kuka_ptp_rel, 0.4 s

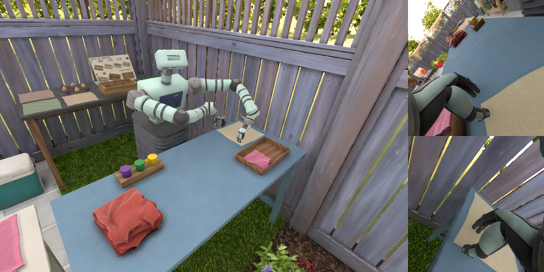R joints 101 0 -80 85 72 -62 59, 351 283 41, 1 4 -100, 28 96 4, 37, tips 13 15 104, 18 64 105, 3 64 105. L joints 88 75 -87 85 150 -59 -53, 570 265 39, 0 0 -100, -19 98 0, 36, tips 13 -15 105, 18 -64 105, 3 -64 105. Torso joints 141. Base. Camera 1215 -728 775, -60 60 -53, 68 73 4

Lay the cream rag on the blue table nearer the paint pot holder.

R: PTP_REL {A1 -0.26, A2 -0.07, A3 -0.15, A4 -0.23, A5 -0.23, A6 0.24, A7 -0.22}
L: PTP_REL {A1 -0.22, A2 -0.21, A3 0.10, A4 -0.33, A5 0.01, A6 -0.03, A7 -0.19}
